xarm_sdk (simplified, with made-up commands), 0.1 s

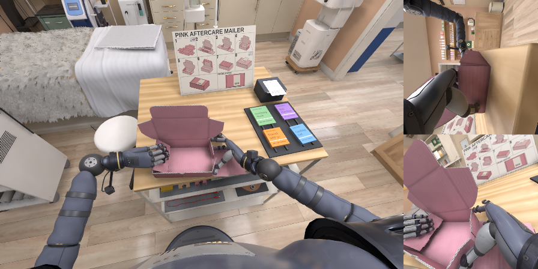R 433 -88 918, 12 88 -45, 99 -12 4, 96, tips 13 -37 106, 23 107 124, 4 153 102, -13 131 104, -24 81 109. L 456 108 917, 62 -54 -57, 45 84 -30, 41, tips 15 -18 125, 21 -78 126, 4 -70 126, -12 -68 122, -28 -69 109. Base. Head -8 54. Camera 122 -11 1481, 58 -8 -81, -14 -99 0
right.set_servo_cartesian([432.9, -88.1, 917.5, 175.0, -63.0, 87.7])
right.set_gripper_position(850)
right.move_thumb(12.9, -37.0, 105.5)
right.move_index(23.2, 107.4, 123.6)
right.move_middle(4.2, 153.3, 101.7)
right.move_ring(-12.6, 130.6, 104.1)
right.move_little(-23.8, 81.3, 109.0)
left.set_servo_cartesian([456.4, 108.1, 917.3, -152.3, 50.2, 173.6])
left.set_gripper_position(363)
left.move_thumb(15.2, -17.7, 124.6)
left.move_index(21.1, -77.8, 125.8)
left.move_middle(4.5, -69.6, 125.5)
left.move_ring(-12.4, -67.7, 121.9)
left.move_little(-27.6, -69.1, 108.9)
base.move(0.0, 0.0, 0.0)
head.move(-8.1, 54.1)

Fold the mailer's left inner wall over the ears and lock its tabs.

right.set_servo_cartesian([430.8, -86.1, 914.6, 176.6, -63.0, 86.5])
right.move_thumb(13.2, -37.0, 105.6)
right.move_index(20.6, 113.8, 121.0)
right.move_ring(-12.5, 131.4, 103.9)
right.move_little(-23.6, 84.6, 109.0)
left.set_servo_cartesian([458.6, 110.6, 917.1, -154.8, 50.2, 173.2])
left.set_gripper_position(329)
left.move_thumb(15.4, -18.5, 124.5)
left.move_index(21.2, -76.7, 125.8)
left.move_middle(4.5, -64.0, 125.6)
left.move_ring(-12.4, -61.7, 121.9)
left.move_little(-27.6, -64.2, 108.9)
